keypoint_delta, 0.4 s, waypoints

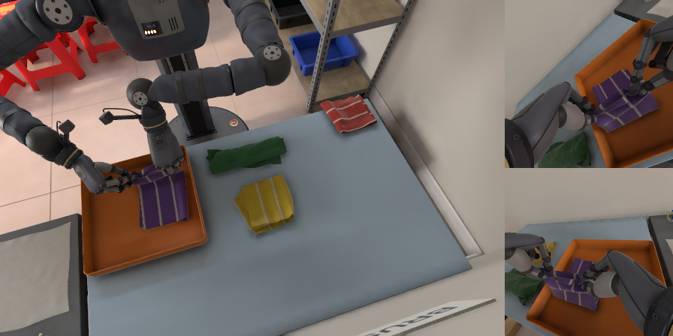R -368 735 346, 69 68 27, 29 9 -95, 0, tips 15 39 125, 25 49 125, 7 51 127, -10 43 56, -22 42 51. L -258 727 376, -1 100 9, -28 -9 95, 0, tips 15 -38 126, 26 -49 125, 6 -51 126, -10 -43 56, -22 -42 51. Base. Camera 847, -3 89 45, 100 3 0

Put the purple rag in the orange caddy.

R515534445495497516495501517t502520493i496491496m499491494r500500500l500500500 L520538438493494525493498526t502479492i496509497m500508496r500500500l500500500 B500500500
